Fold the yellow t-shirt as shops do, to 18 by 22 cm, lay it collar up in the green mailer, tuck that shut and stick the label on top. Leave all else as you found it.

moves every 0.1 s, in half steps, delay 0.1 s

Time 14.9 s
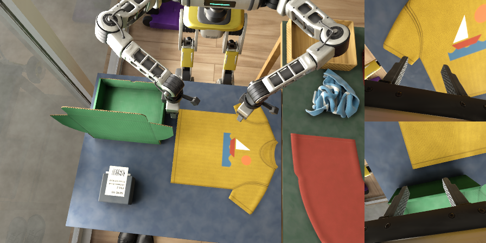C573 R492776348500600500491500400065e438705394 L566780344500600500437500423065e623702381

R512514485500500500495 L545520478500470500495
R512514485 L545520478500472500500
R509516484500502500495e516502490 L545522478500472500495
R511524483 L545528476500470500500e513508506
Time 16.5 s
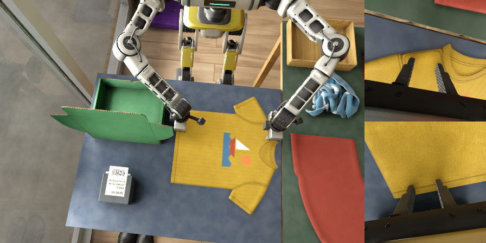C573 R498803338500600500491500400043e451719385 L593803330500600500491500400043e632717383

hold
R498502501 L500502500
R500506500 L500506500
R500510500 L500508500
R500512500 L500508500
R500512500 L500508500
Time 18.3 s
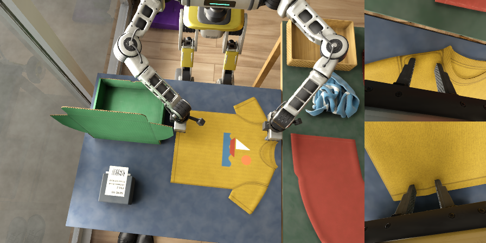C573 R498805338500600500491500400039e451721384 L593805330500600499491499400039e631718382

L500504500
R500508500500500500494 L500506500502500499494
hold
hold
R500506500
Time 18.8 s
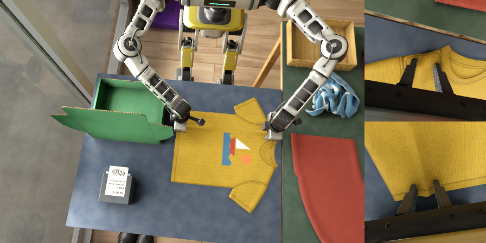C573 R498805338500600499491499400034e451721384 L593805330500600500491500400034e631718382

R500506500502500499496 L500506500500500500496
hold
R500508500500500500500
L501504502
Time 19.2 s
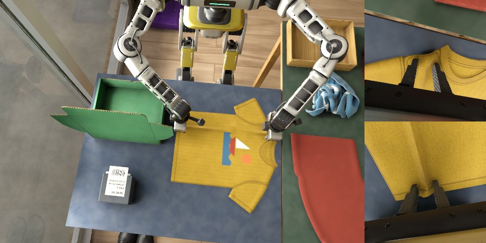C573 R498805338500600500491500400030e451721384 L593805330500600500491500400030e631718382

R500506500500500500495 L501504502500500500495
L500506500
hold
hold
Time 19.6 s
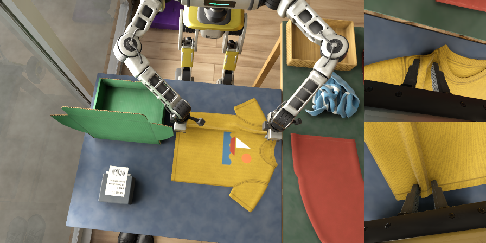C573 R498805338500600500491500400026e451721384 L593805330500600499491499400025e631718382

R498508501500500500495 L502506499502500499495
hold
hold
L500508500500500500500
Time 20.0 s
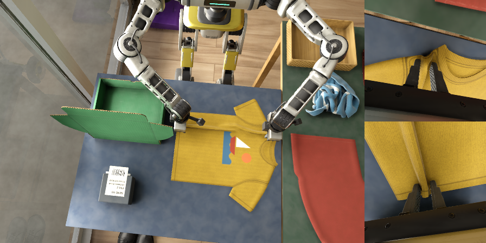C573 R498805338500600499491499400021e451721384 L593805330500600500491500400020e631719382

R498508501500500500495 L501508502500500500496
hold
L503508501
hold
R498508501503500501495 L503508501502500499495
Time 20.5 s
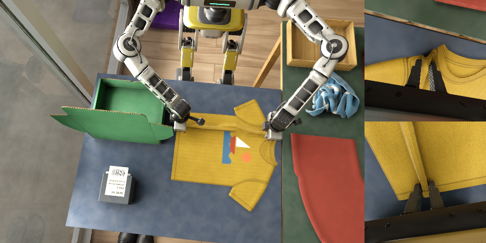C573 R498805338500600499491499400017e451721384 L593805330500600499491499400017e631719382

hold
hold
R500508500500500500500
R500508500500500500496 L501508502500500500496
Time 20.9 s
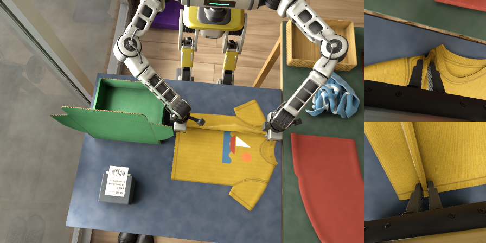C573 R498805338500600500491500400012e451721384 L593805330500600500491500400012e631719382

hold
hold
hold
R499508503500500500497 L503508501502500499497
hold
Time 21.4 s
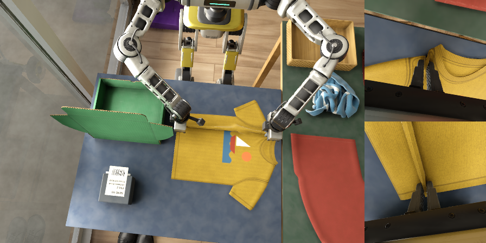C573 R498805338500600500491500400008e451721384 L593805330500600499491499400008e631719382

hold
hold
hold
L501508502502500499490
hold
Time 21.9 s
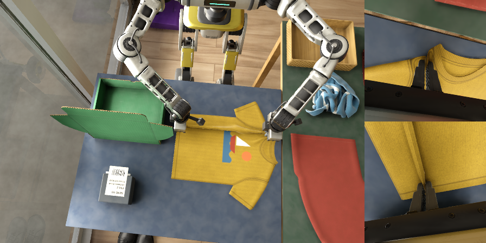C573 R498805338500600499491499400004e451721384 L593805330500600500491499400004e631719382

hold
R498510501
hold
hold
R499508503
L503510501
hold
R498510501 L501508502
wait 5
R499508503
hold
L503510501
R498510501
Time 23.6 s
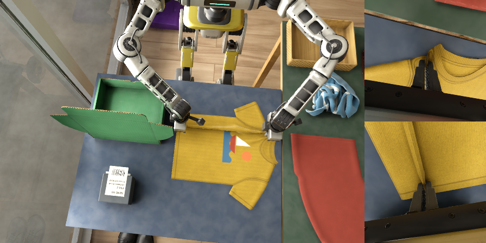C573 R498805338500600499491499400004e451721384 L593805330500600500491500400004e631719382

L501508502
hold
hold
hold
R498508501
hold
hold
hold
R498510501
hold
L503510501
hold
R498508501
hold
R498510501 L501508502
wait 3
R498508501
hold
L503510501
hold
R498510501 L501508502
hold
hold
L503510501
R498508501
hold
hold
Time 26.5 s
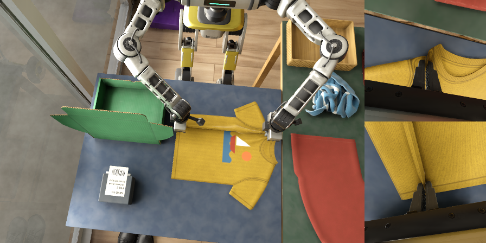C573 R498805338500600499491499400004e451721384 L593805330499600500491500400004e631719382

R498510501
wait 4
R498502501 L501502502
R499494503 L501494502
R498480501 L502480499
R500466500 L502466499
R500456500 L500456500
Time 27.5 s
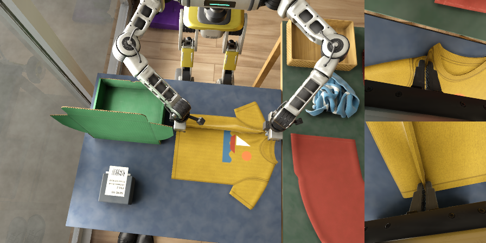C573 R498802338500600500491500400004e450720385 L593802330500600500491500400004e632718383

R500454500 L500454500
R500452500 L500452500
R500450500 L500450500
R498450501503500501500e499470504 L500450500
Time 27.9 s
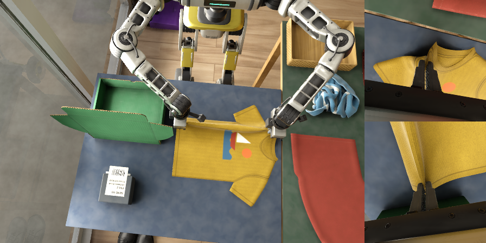C573 R498792338500600499491499400004e449716386 L593793330500600500491500400004e633713384

R498452501 L500452500
R499452498 L500452500
R500452500 L500450500
R500450500 L500450500
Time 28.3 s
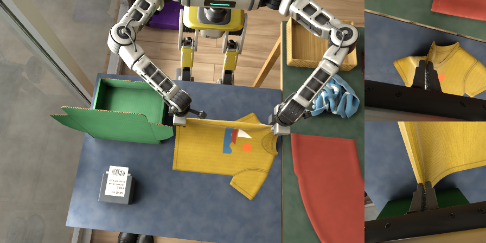C573 R498782338500600500491500400004e448710387 L593782330500600500491500400004e635709386

R500452500 L502452499e498474505
R500452500 L502452499499500498500
R500452500 L500452500
R500456500e502476506 L500456500
